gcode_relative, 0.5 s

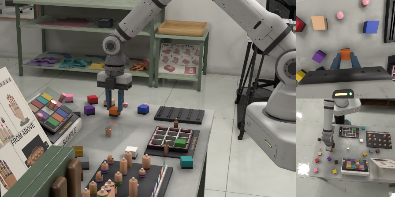R 578 -259 26, -1 1 -100, -88 47 1, 30. Camera 744 1344 606, -16 -93 -32, -99 16 3

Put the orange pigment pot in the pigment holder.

G91 G1 X-36.5 Y54.4 Z52.4 A-1.1 B0.4 C1.7 S0.4
